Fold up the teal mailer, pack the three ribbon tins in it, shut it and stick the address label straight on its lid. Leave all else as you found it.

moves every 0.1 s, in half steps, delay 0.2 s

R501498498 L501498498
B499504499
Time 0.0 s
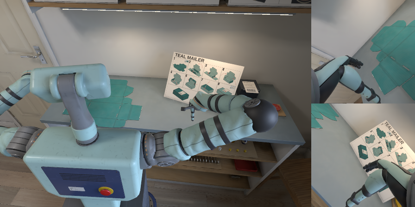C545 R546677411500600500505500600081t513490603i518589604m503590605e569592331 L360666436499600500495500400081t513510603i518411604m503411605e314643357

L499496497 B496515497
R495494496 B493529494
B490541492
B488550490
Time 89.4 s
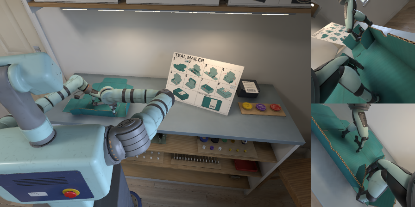C545 R435695430501599484495516599011t508520591i515550592m505537562e508640399 L408702454503600500400503496052t515508602i513424606m505463563e350655392

R494496500i501495499 Lt503499500i500498499
Rt506506499i500496499 Lt502499500i500496499
Rt506506499 Li500495498
Rt506506499 Lt502499500i500494498
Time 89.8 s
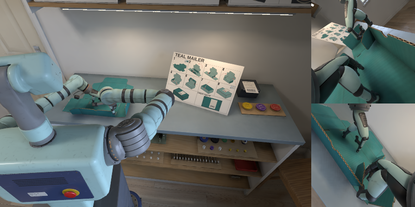C545 R435694429501599484495516599005t508523591i516545592m505537562e509640399 L408702454503600501400503496051t515507602i513424607m505463563e350655392

Rt506507499 Lt504498501i500494499
Rt506508499 Lt502499500i500496500
Rt506508499 Lt503499500
Rt506508498 Lt502499500
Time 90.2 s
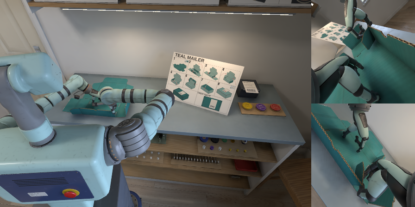C545 R435694429501599484495516599002t508526592i516544592m505537562e509640399 L408702454502600501400502496051t515507603i513423606m505463563e350655392

Rt506508498 Lt503499500i500495499
Rt506508498i500499500 Lt504499500
Li500494499
Rt507503498
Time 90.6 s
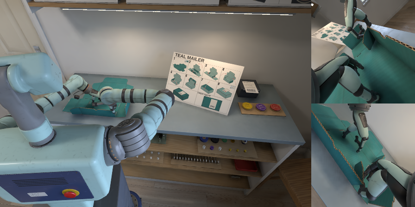C545 R435694429501599484495516599000t508529592i516544592m505537562e509640399 L408702454502600501400502496051t515507603i513423606m505463563e350655392

Rt507509495i501494496m500500499 Li500494499
Rt508514491i502489492m500500497
Rt508518489i503487490
Rt507514491m500500497 Li499494499
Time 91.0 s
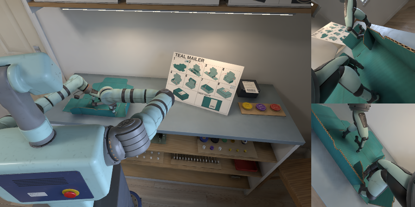C545 R435694429501599484496516599000t508530592i516543592m505537562e509640399 L407702454502600501400502496051t516506603i513423606m505463563e350655392

Rt507513493i503489492m500500497 Li499494499
R502498501498500499500t506508497i501493496
Rt505500502i499503502m500500497
Rm500500499 Lt503501500i499496499
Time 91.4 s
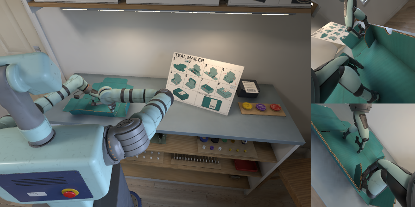C545 R434694429501599483496517599000t510539587i517537588m505537558e508640399 L407702454502600500400502496051t516505603i513421606m505463563e350654392

Rt505500502i499503502m500500501
R501500503t505503500i500499500m500500502
Rt506504499i501498499 Li500496500
Rt505503499i500499499 Li500497500
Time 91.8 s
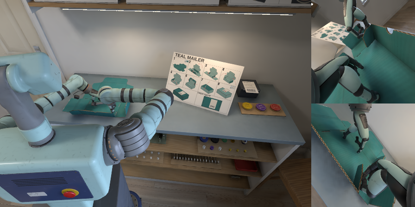C545 R434694429501599483496517598000t510538589i517539590m506537556e508640399 L407702454502600501400502496051t516506603i513422606m505463563e350654392

Rt505500501i500501501
Rt504498501i499503501m500500502 Li500494498
Ri500503501m500500503
Rt504498500 Li500494499
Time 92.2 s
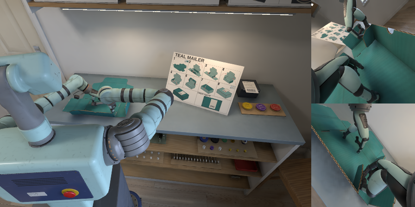C545 R434694429501599483496517598000t510537590i517540591m506537558e508640399 L407702454502600501400502496051t516506603i513422606m505463563e350654392

Rt504500500 Li500496500
Rt504501499i501500499m500500499
Rt504504498i501497498
Rt504508495i501493495m500500497
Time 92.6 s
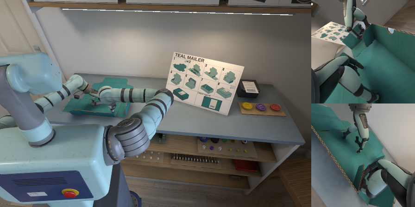C545 R434694429501599483496517598000t511536590i517542591m506537561e508640399 L407702454502600501400502496051t516506603i513422606m505463563e350654392

Rt504510494i501491494 Li499495499
Rm500500497
Rt505506497i501494497
Rt505507496i502493496m500500497
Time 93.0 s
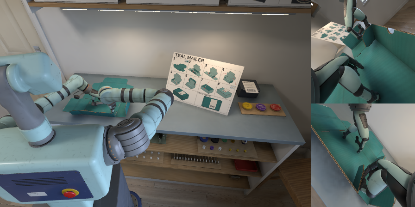C545 R434694429501599483496517598000t510537589i516542591m506537558e508640399 L407702454502600501400502496051t516506603i513422606m505463563e350654392

Rt506509495i502492495 Li500495499
Rt505509496i501493496m500500498
Rm500501498
Rm500500499
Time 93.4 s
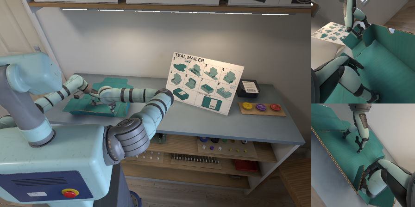C545 R434694429501599483496517598000t510537589i516541591m506537555e508640399 L407702454502600501400502496051t516506603i513422606m505463563e350654392

Rt505504498i501497498
Rt505500500i501500500
Rt504499500i500502500m500500502
Rt504498500i500503500m500500504 Lt504500500
Rt503500500i500501500m500500505
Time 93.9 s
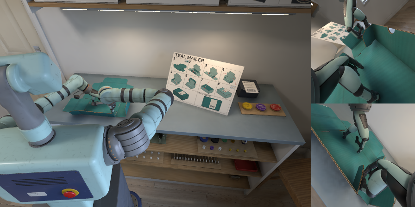C545 R434694429501599483496517598000t511536590i517541591m506537554e508640399 L407702454502600501400502496051t516506603i513422606m505463563e350654392

Rt503503499i501498499
Rt503507496i500493496m499500500 Li500496499
Rt504509495i501492495m500500497
Li500497500
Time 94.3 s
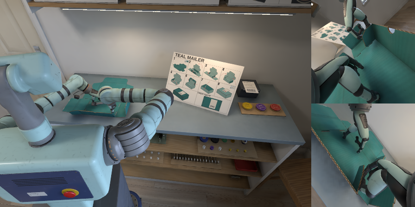C545 R434694429501599483496517598000t512536590i518543591m506537559e508640399 L407702454502600501400502496051t516506603i513422606m505463563e350654392

Rt504509495i500492495 Lt502500500
Rt505510494i502491494m500500498
Rt506511494i502490493m500500498
Ri502491494m500501498 Li499495499
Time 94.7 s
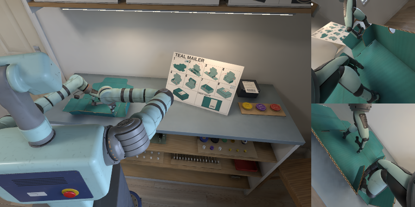C545 R434694429501599483496517598000t510537589i516541591m506537555e508640399 L407702454502600501400502496051t516506603i513422606m505463563e350654392

Rt506509495i502492495m500500499
Rt505504498i501497498
Rt505501499i501500499m500501498
Rt504499500i500502500m500501500 Li500494499
Rt503498500m500500503
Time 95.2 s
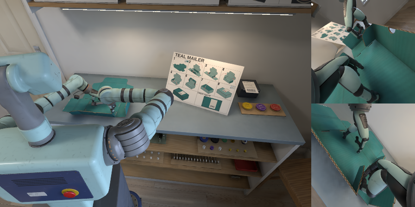C545 R434694429501599483496517598000t510538589i517540591m506537554e508640399 L407702454502600501400502496051t515506603i513422606m505463563e350655392

Rt503500500i500501500m500499505
Li500494498
Rt503505498i501496498
Rt503507496i500494496m500500499 Li500493498
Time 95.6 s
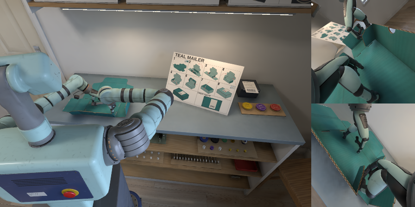C545 R434694429501599483496517598000t512535590i517543591m506537556e508640399 L407702454502600501400502496051t515506603i513422606m505463563e350654392

Rm500500497
Rt503507496i499494496 Li500494499
Rt504508496i500492496 Li500495500
Rt504510495i500491495m500501498 Li500496500
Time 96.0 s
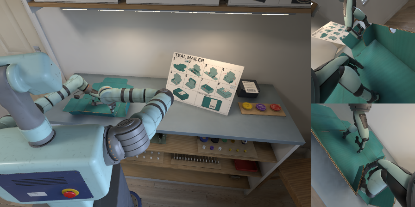C545 R434694429501599483496517598000t512536589i518542590m506537556e508640399 L407702454501600500400501496051t516506603i513422605m505463563e350654392

Rt504512493i500489493
R502500501t506511494i502490493 Li500497500
Rt506510495i502491494
Rt505502499i501498499m500500499
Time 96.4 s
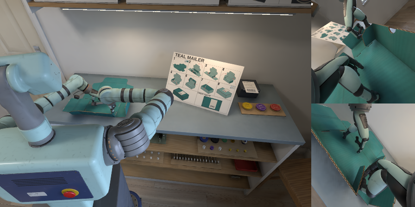C545 R434694429501599483496517598000t510537590i517541591m506538553e508640399 L407702454502600500400502496051t516506603i513422606m505463563e350654392

Rt504500500i500501500m500499500
Rt504498500i500502500m500499503
Ri500502500m500499505 Li500496499
R505498498503500497500t503499500m500500505
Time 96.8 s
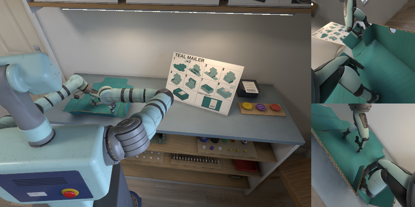C545 R434694429501599483496517598000t511536590i517542591m506538553e508640399 L407702454502600501400502496051t516506603i513422606m505463563e350655392

R521496489514500492500t501492502i500509502m500500504
R534496483523502489500t500481503i498520502m500500504
R535496485525506494500t499476500i497525500m500500504
R527496491527512501500t499481500
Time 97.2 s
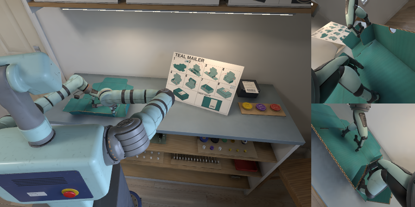C545 R438693427505600493497507600003t513529592i517551593m506537559e511639398 L407702454502600500400502496051t516506603i513422606m505463563e350654392

R519498494526516505500t500488499i498510498
R510500495523518506500t500495499
R502500494521520506500i499501500
R498500495519522505500t500500499
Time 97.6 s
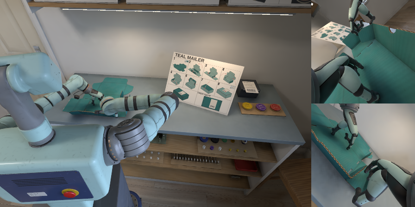C545 R442693426503599512508488599031t512509592i514569591m506537562e514643395 L407702454502600500400502496051t516506603i513422606m505463563e350654392

R496502494517522506500i499499500 Li500497500
R495502496515522506500t501501500
R493502495512526507500e473556486
R492504497510528508500e468576471 Li500498500
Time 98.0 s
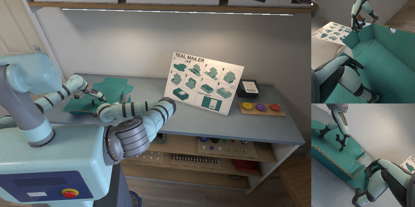C545 R441693425501597524525476594031t512509591i513569591m506537562e510651394 L407702454502600501400502496051t516506603i513422606m505463563e350654392

R490504498507528509500e463588456 Li500497499
R490502498507530509500e455588447
R490502498507526509500e451580448
R490502498506522507500e453564453 Li500498500
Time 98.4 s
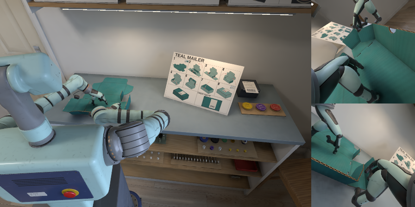C545 R439694425500596529544474586030t513510591i513569591m506537562e504664388 L407702454502600500400502496051t516506603i513422606m505463563e350655392

R491502501502518505500e458546463 Li500499501
R493500502503512503500e469528474
R497500501502506501500
Li500497499
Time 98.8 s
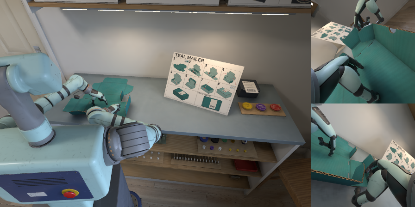C545 R437694424500595532559474576030t513510591i513569591m506537562e493679377 L407702454502600501400502496051t515506603i513422606m505463563e350655392

Li500496499
Li500495498
Li500495499
hold
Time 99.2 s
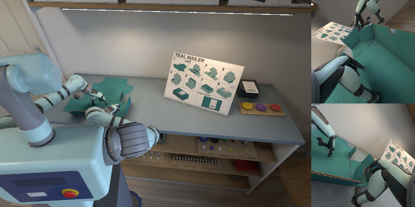C545 R437694424500595533560474576030t513510591i513569591m506537562e492680376 L407702454502600501400502496051t515506603i513422606m505463563e350655392

R503500503 Li500495499
R503502503
hold
hold
R502498501 Li500496500
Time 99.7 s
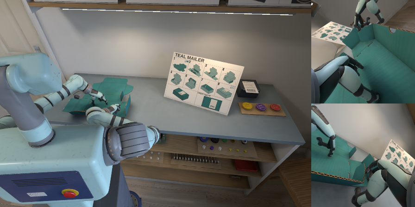C545 R437694425501595533560473576030t513510591i513569591m506537562e493680376 L407702454502600500400502496051t516506603i513421605m505463563e350655392

Li500497500
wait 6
Li500497500
hold
hold
Li501497499
hold
Li501496499
hold
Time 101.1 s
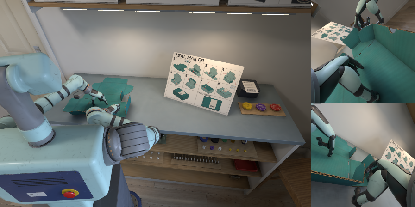C545 R437694425500595533560474576030t513510591i513569591m506537562e493680376 L407702454502600500400502496051t516506603i513422606m505463563e350655392

Li500497500
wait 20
R485498505494490498500t500502500i501497500
R471498510489478496500t500504500i501495500e494480528
R474496514489478496500t501506500e494484521
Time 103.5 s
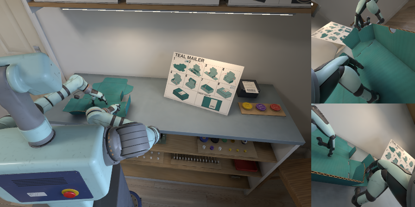C545 R437694425500595532559474577030t513510591i513569591m506537562e492679378 L407702454502600501400502496051t516506603i513422606m505463563e350655392

R481496512488482498500i500495500e493490512
R483498511488484498500t500504500i500495500e493494508
R486500510488484498500i500495500e495496509
R488498508488484498500t500500499i501495500e500490513
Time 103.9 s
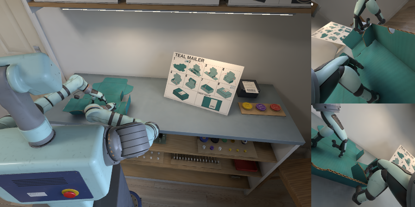C545 R431694427499597523546479587022t514515591i514563591m506537562e491676381 L407702454502600501400502496051t516506603i513422606m505463563e350655392

R493498508487484500500t500496499i501495500
R495500507485486499500t500496500i500495500
R495500507485484499500i500495500 Lt503500500
R495500507480480501500i500495500e516468525
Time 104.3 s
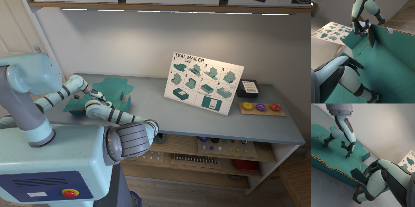C545 R429694428499599514534487593020t513514590i515557591m506537562e491673384 L407702454502600501400502496051t516506603i513422606m505463563e350655392

R497500508474476501500i500495500e521460529
R498498506474478501500i500495500e515470523
R499498502476482502500t500503499i500498499
R500498500478488502500t501508498i501496497m500499498
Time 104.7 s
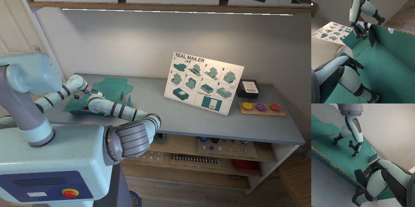C545 R427694428498600498519502598020t513512591i515552592m506537562e495667389 L407702454502600501400502496051t516506603i513422606m505463563e350655392

R502498501482496502500t501509498i501495496m500500497
R501498498i501494497
R500498496497500501500t501506499i501494499m500500497
Rt501505499m500500497
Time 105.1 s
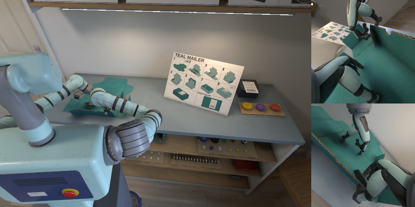C545 R427694428498599484512516598012t513518590i516548590m506537560e495665390 L407702454502600500400502496051t516506603i513422606m505463563e350655392

Rt501505499i501495499
R502498501t501505499i501494499m500500497
Rt500505499
Rt500505498i501493498m500500498
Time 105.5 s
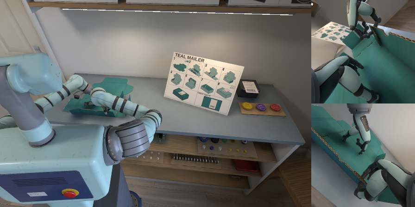C545 R427694427498599483512517598004t514524590i516544590m506537557e495665390 L407702454502600500400502496051t516506603i513422606m505463563e350655392

Rt500506497i501492496m500500498
Rt500507496i501490495
Rt500509495i501488493m500501498 Li499497499
Rt500510494i502488493 Li499498500
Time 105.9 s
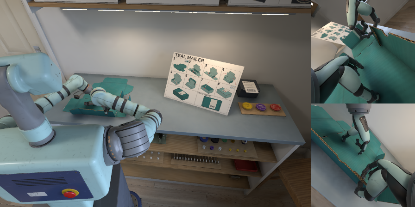C545 R427694427497599483512517598003t515525591i518545591m506537554e495665391 L407702454502600501400502496051t516506603i513422606m505463563e350655392

Rt501512493i503487492 Li499497499
Ri503486491
Li500498500
Ri503487492 Li500499500
Li500500501
Li500499500
hold
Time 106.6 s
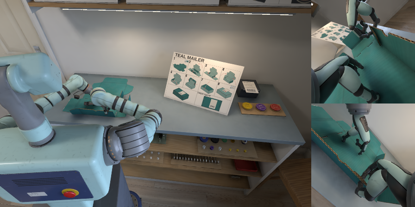C545 R427694427497599484512517598003t514525591i516544591m506538553e495665391 L407702454502600500400502496051t516506603i513422606m505463563e350655392

Li500497499
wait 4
Li499498500
Li499499500
Li500499500
hold
Li500500501
hold
hold
hold
Li500499499
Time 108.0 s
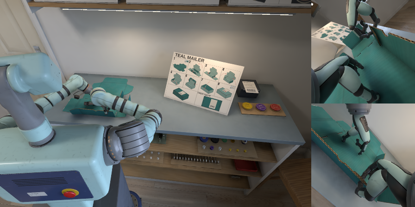C545 R427694427498599484512517598003t514525591i516544591m506538553e495665391 L407702454502600500400502496051t516506603i513422606m505463563e350655392

Li500498499
Li500497499
Li500498500
Li500497499
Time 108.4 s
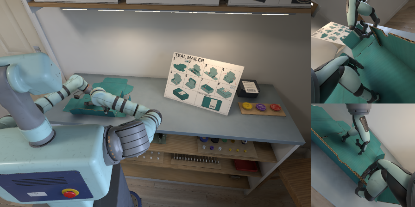C545 R427694427498599484512517598003t514525591i516544591m506538553e495665391 L407702454502600500400502496051t516506603i513422606m505463563e350655392

hold
Li500498500
Li499500501
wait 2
Rt501512492i503487493 Li500498499
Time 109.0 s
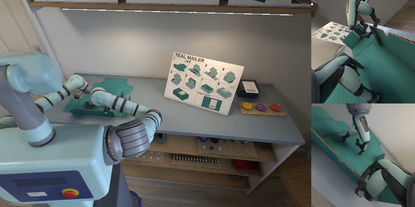C545 R427694427498599484512517598003t514525591i516544591m506538553e495665391 L407702454502600500400502496051t516506603i513422606m505463563e350655392

Li500497499
hold
hold
Li500498500
hold
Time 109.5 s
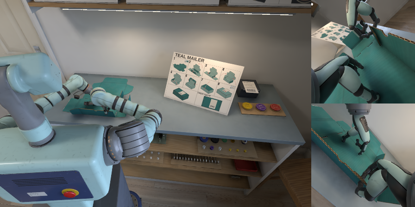C545 R427694427497599484512517598003t514526591i516544591m506538553e495665391 L407702454502600500400502496051t516506603i513422606m505463563e350655392

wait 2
Li500497499
hold
Rt501512493i503488493
R502502501496500500500t500506497i501494497 Li500499500
R502504505494500500500t500499500i500499500 Li500499501
R504504506i500501500 Li500500501
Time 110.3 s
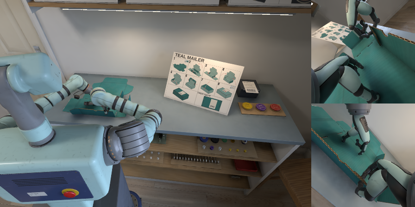C545 R427694427497598483513517598003t514526591i516544591m506538553e495665391 L407702454502600500400502496051t516506603i513422605m505463563e350655392

R506504507t500498499i500502500
R509502510500500500500t500498499i500503500 Li500497499
R512500509504500500500t500496500i500504500
R515498506509500499500t499491501i498514500m500499504 Li500496499
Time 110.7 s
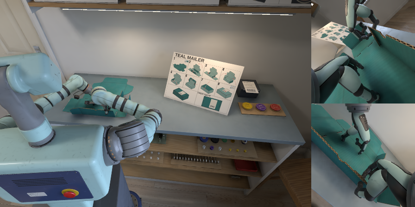C545 R428694429498598481513519597006t514523591i516546591m506538553e495665391 L407702454502600501400502496051t516506603i513422606m505463563e350655392

R519498505509500499500t498486500i497521499m500498506
R522500504509502499500t498483501i496527497m500498506
R524500505509508499500t499490501i498514499m500500505
R522498504509516499500t500498500i500504501m500501504
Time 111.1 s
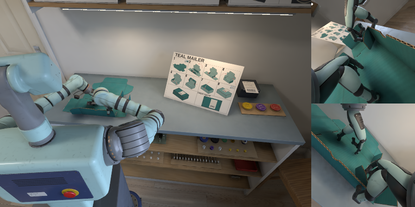C545 R432694430498599488513512598028t513510591i513565591m506536558e499665389 L407702454502600500400502496051t516506603i513422606m505463563e350655392

R520498503509520499500t500504499i500497502
R518498502509522499500i500497501 Li500497499
R515496501509522499500m499500501
R509492499509516499500 Li500498500
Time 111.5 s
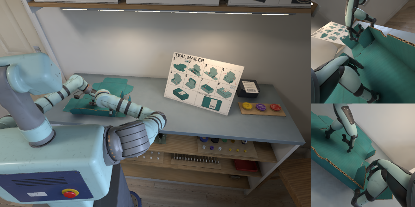C545 R436694431498600495525506597033t513508591i513570591m506537561e500666388 L407702454502600500400502496051t516506603i513422606m505463563e350655392

R504486495509508499500
R503468492507500498500
R501448492505492498500 Li500499500
R500454496503490497500
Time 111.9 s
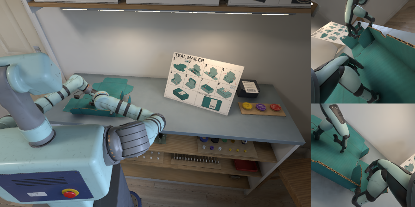C545 R437691430498600502534499594031t513510591i513569591m505537562e499668387 L407702454502600500400502496051t516506603i513422606m505463563e350655392

R500478500
hold
hold
R502500501 Li500499500
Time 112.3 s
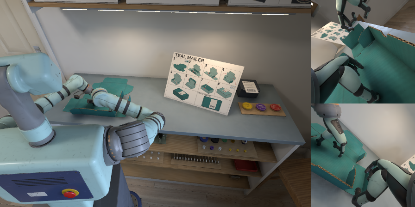C545 R437684429499600504529497596031t513510591i513569591m505537562e499667388 L407702454502600500400502496051t516506603i513422606m505463563e350655392

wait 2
Li500500501
R501498503500498500500 L499516497t500498503i499501501
R498492506499484497500 L499476497t498493500i499505493
R495486509497470497500 L499432497499500502500t498487492i500507487
R491480507499462497500 L496398492501496498500t497487488i500507485
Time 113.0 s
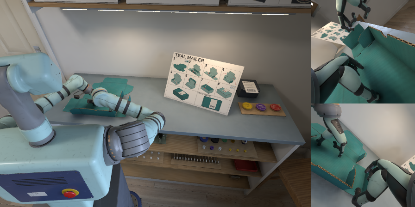C545 R437684429499600504527497596031t513510591i513569591m505537562e499667388 L407702454501600500400501496051t516506604i512422606m505463563e350655392

R490478503499462497500 L489396483501492496500t498491489i500501494
R490480503499462497500 L480424473501480496500t499488498i501509499m500500498
R491482507499462497500 L472458466501468496500t500501498i500500498m500500499
R492484510500462496500 L468482460502464494500t500498498i500501499
